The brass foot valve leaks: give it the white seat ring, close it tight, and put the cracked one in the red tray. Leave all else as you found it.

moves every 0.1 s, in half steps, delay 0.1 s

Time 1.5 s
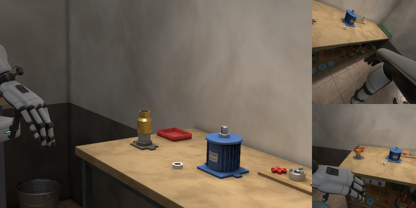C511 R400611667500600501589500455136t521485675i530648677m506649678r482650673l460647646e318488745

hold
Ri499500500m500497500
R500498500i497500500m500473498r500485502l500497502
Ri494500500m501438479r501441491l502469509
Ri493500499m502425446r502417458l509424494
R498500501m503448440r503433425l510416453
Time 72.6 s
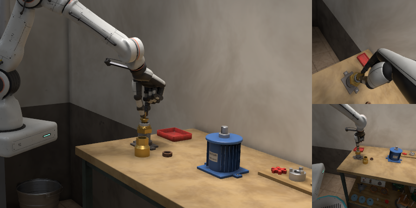C511 R491608757500600500552500586000t520553676i523581678m509563589r486561580l469560572e388494735

R497508500
R496508498
R496504498
hold
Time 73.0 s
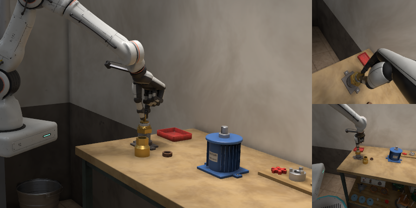C511 R491610757500600500552500586000t520553676i523581678m509563589r486561580l469560572e389494735

hold
Rt500505499i501495499
Rt501500500i500499500
R497498500t500499500i500501500
R499494498t500499500i500502500
R499478498t500498500i499502500
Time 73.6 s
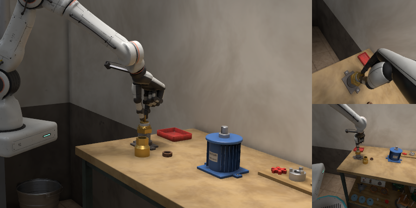C511 R491610757500600500552500586001t520551676i523582678m509563589r486561580l469560572e389494735

R499462496500498500500t500498500i499503500
R496456481499488498500t501491500i499509500m500501504r500499502l501497503
R495462459500478500500t501486500i499514500m500499506r500497509l500498504
R496480432501470502500t501483500i499517500m500496508r500499507l501497508
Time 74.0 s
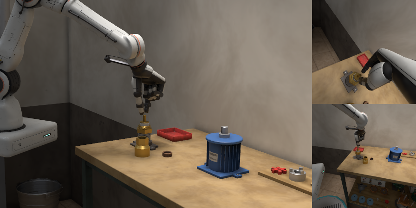C511 R491603755501600500547500588011t521545676i522589678m510564592r486560581l469558574e387494735

R498500411500468503500t500487500i499512500m499499509r500499503l501499505
R497520402500468503500t500493500m499501506r500500503
R497534402500466503500i500502500m500500503l500500502
R495552420500468503500m500500503r500500503l500500502
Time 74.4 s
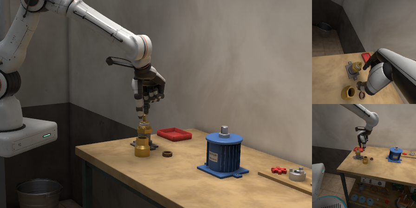C511 R491603739501600500527500596032t521530676i521604678m509562601r486558588l469556580e394497729

R497562441500470503500m500500503r500500503l500500502
R497558468497478502500m500501503r500500503l501500502
R496546488497488502500l501500502
R496524498r500499502
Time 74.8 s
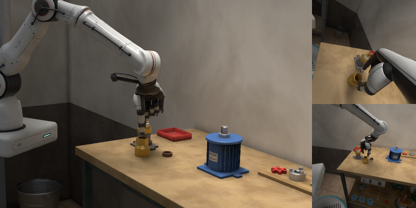C511 R491615726500600501506499600033t521529676i521604678m509562604r486558592l469556583e405505722

R497508500l500499501
hold
hold
hold
R499514498500504500500
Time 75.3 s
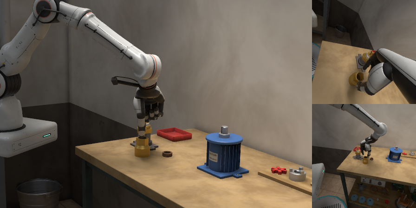C511 R490618726500600500505500600033t521529676i521604678m509562605r486557594l469555585e407506721

R499530498502508499500t500503500i500497500
R497536500t500505500i500495500
R497526500499502498500i500495500
R497514500t500504500i500495500
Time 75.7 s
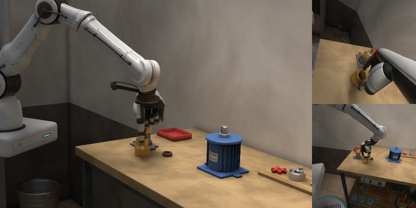C511 R490623726499600500508500600031t521531676i521603678m509562605r486557594l469555585e408508721

Rt500504500i500495500
Ri500495500
Rt500504500i500495500
Rt500501500i500498500
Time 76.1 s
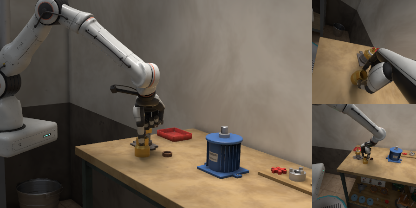C511 R490626726500600499508501600022t521536677i522596679m509562605r486557594l469555585e409508721

Rt501507498i501492498m500500498r500500498l501501498
Rt501515496i502485495m500499495r500500496l501501496
Rt501519495i502480494r500500496
Rm500500495r500500496l501501496
Rt502519495m500500495r500500496l501501497
R497494500m500500496r499500496l501501497
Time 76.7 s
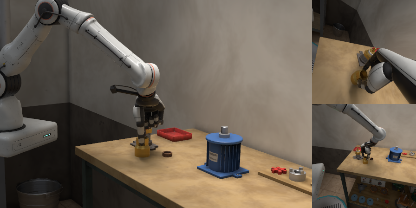C511 R490626726500600499508501600019t521538676i521594678m509561600r486557589l470556580e409508721

R497476500m500500496r499501496l500501497
R497454502500496500500i503481495m500500496r500501496l500501497
R499428508500484500500t501518496m500500496r500501496l500501497
R498410518500474500500m500501496r500501497l500501497
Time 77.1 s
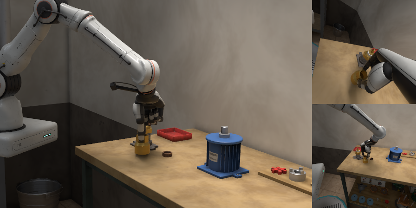C511 R490621726500600499507501600019t522538676i521594678m510562594r486558584l470558576e407507721

R500402534501470502500
R500404549501468502500t501519495m500502498r499502498l500501498
R501412563500468503500
R500422573500468503500
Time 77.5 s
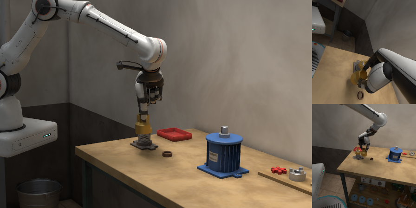C511 R491602733501600500486500599020t521538676i521594678m510563590r486559581l469559573e405504725

R502436582500468503500r500502499
R499454579500468503500
R500482569501468502500
R500510552501470502500
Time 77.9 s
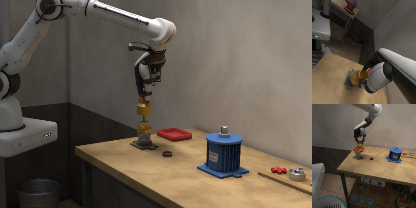C511 R491589749501600499463501593020t521538676i521594678m510564589r486561579l469560572e407505733

R499542533501478502500
R497560517501488502500
R498558504
R497542500
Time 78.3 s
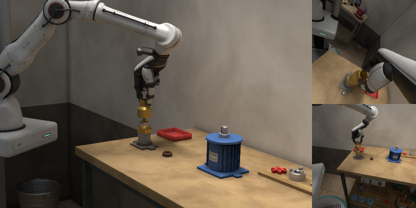C511 R491597757500600499448501585020t521538676i521594678m510564589r486561579l469560572e412509736

R496518498502500499500
hold
hold
R497496500
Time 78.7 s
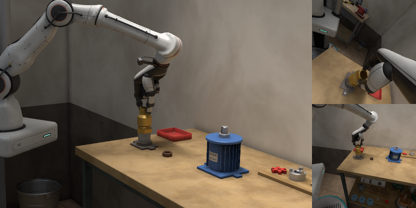C511 R491603757500600500447500585020t521538676i521594678m510564589r486561579l469560572e414510736

hold
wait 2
R496496498
R498496497
R498498497
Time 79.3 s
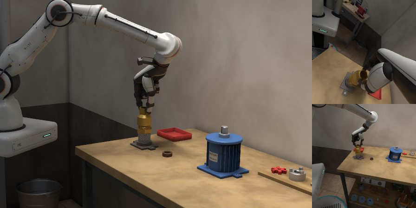C511 R491603757500600500447500585020t521538676i521594678m510564589r486561579l469560572e414510736

R496502498
R496504498
R497502500
hold
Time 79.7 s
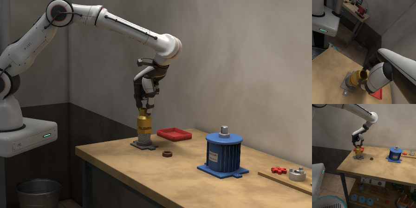C511 R491604757500600500447500585020t521538676i521594678m510564589r486561579l469560572e414510736

hold
hold
R499492498
R499488498
R496486498
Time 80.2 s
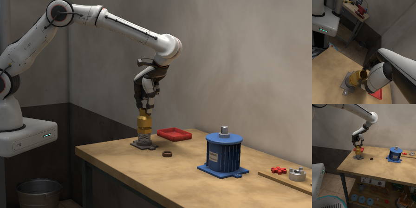C511 R491604757500600500447500585020t521538676i521594678m510564589r486561579l469560572e414510736

R494488499
R497490500
hold
R497496500
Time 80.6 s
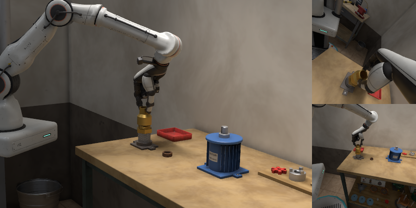C511 R491603757500600500447500585020t521538676i521594678m510564589r486561579l469560572e414510736

hold
hold
hold
R497500500
R497504500
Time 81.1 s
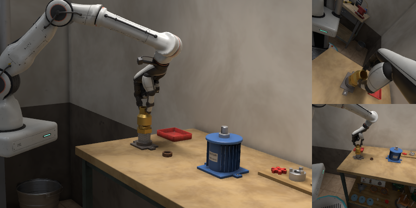C511 R491603757500600500447500585020t521538676i521594678m510564589r486561579l469560572e414510736

R497506500
R497504500
hold
hold
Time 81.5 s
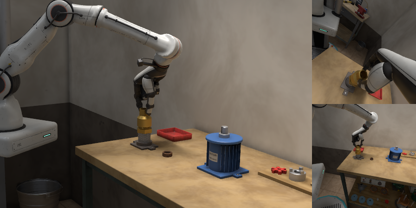C511 R491604757500600500447500585020t521538676i521594678m510564589r486561579l469560572e414510736

R499496498
hold
hold
R496496498499512498500
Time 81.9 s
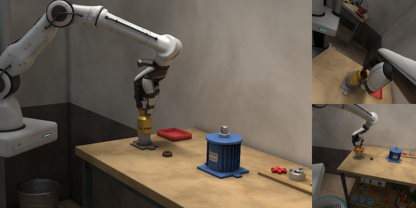C511 R491605757500600500447500585020t521538676i521594678m510564589r486561579l469560572e414510736

R496496498499528498500
R496496498500546500500
R496496498502562499500
R496496498500582497500
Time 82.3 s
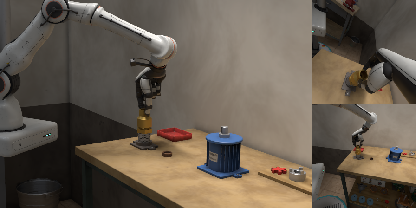C511 R491605757499600499471500596020t520538676i521594678m510564589r486561579l469560572e410507735

R494496499500598497500
R494496499501604494500
R494496499501602494500
R494496499501588494500
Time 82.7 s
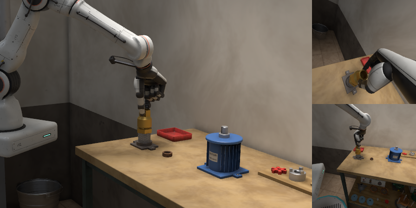C511 R491605757498600499540501591020t520538676i521594678m510564589r486561579l469560572e394496734

R496496501499574496500
R496496501499568496500
R496496501499556496500
R496496501498540497500
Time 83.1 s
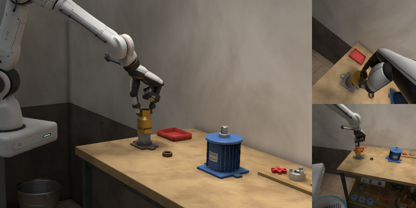C511 R491605757499600501583501556020t519538676i521594678m510564589r486561579l469560572e378491737

R496496501498532497500
R496496501499530498500
R496496501499528498500
R496496501499528498500
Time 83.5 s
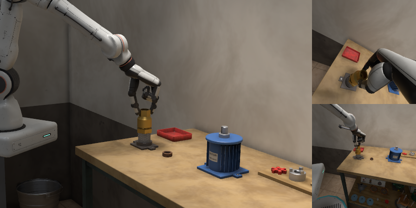C511 R491605757499600500594501534019t519539676i521594678m510564589r486561579l469560572e373489739

R496496501499530498500
R496496501500530500500
R497496502500528500500t504518496
R497496502499528498500
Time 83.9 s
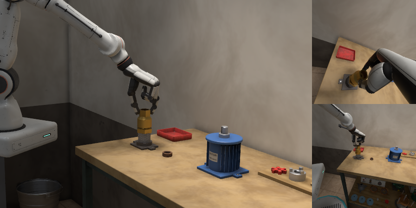C511 R491605757499600500599501513019t519539676i521595678m510564589r486561579l469560572e370489740

R497494502499528498500
R497496502499526498500
R497496502500528500500
R497496502500528500500
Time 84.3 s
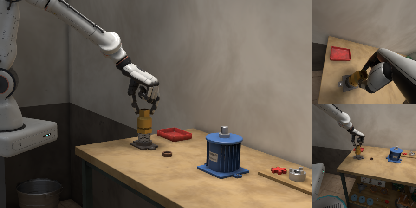C511 R491605757500600500600500493019t519539676i521595678m510564589r486561579l469560572e369489741

R497496502497530500500t505517496
R497496502497542500500
R498496504500554500500
R500496503499560498500
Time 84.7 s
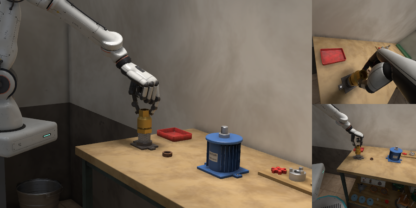C511 R491606757500600500595500470019t520539676i521595678m510564589r486561579l469560572e371489742

R500496503499568498500
R500496503500582500500
R500496503498592501500
R501496502498598501500
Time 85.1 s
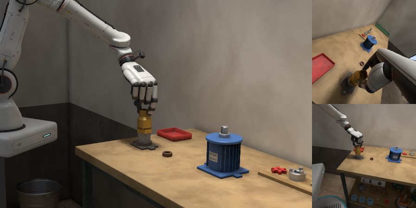C511 R491606757500600501561500420019t520539676i521595678m510564589r486561579l469560572e379491747

R501496502498600501500
R500496500498602501500
R500498500501604502500
R500498500501606502500
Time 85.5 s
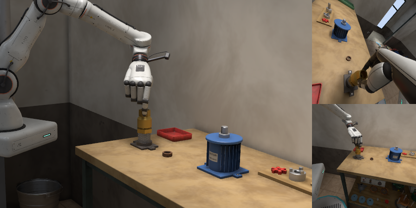C511 R491606757501600500489500401019t520539676i521595678m510564589r486561579l469560572e397500755

R499498498501606502500
R499498498501604502500
R499500498503604500500
R498500497503606500500
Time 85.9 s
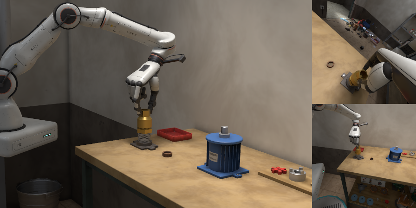C511 R491606757501600499422500438019t521539676i521595678m510564589r486561579l469560572e415513756

R496500498503600500500
R496500498503580500500
R496500498503556500500
R496498498503526500500
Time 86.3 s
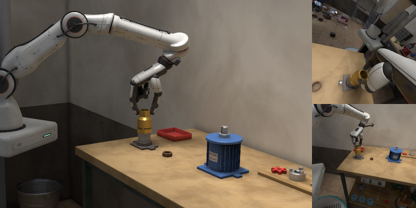C511 R491606757500600499400500495019t521539676i521595678m510564589r486561579l469560572e424521749

hold
hold
R496500501t503512497i502487497
R496500501500496500500t500503499i500497499
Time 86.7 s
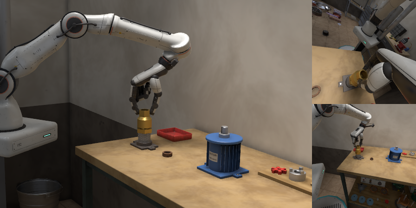C511 R491606757500600500400500506020t521538676i521594678m510564589r486561579l469560572e424521747

R496500501500492500500t500499500i500501500
R496500501500488500500t500499500i500502500
R496500501500478500500t499499500i500502500
R497500500500466500500t499498500i500502500
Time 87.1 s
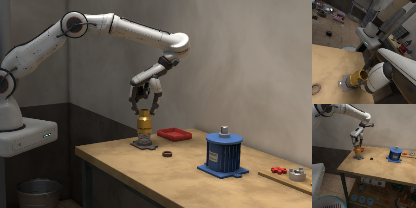C511 R491606757500600500400500499023t521536676i521596678m510564589r486561579l469560572e424521748

R497498500500446500500t500494500i500506500m500499504r500499502l500499502
R497496500500428500500t500491500i500507500m500498509r500495505l501496504
R497496500497412500500t500494500m500497511r500499507l500498506
R497496500497400500500t500498500m499500509r500499505l502497506
